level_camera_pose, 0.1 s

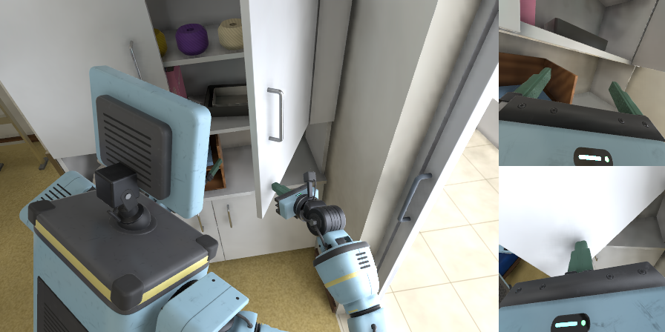R 33 710 621, -52 30 80, 85 10 52, 0. L -219 836 900, 51 -20 84, 85 -1 -52, 110. Camera 1108, -5 70 71, 100 6 0
R508678405448530580585510552000 L445709475551480584585499448110

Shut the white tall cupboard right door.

R496677413446530579584512553000
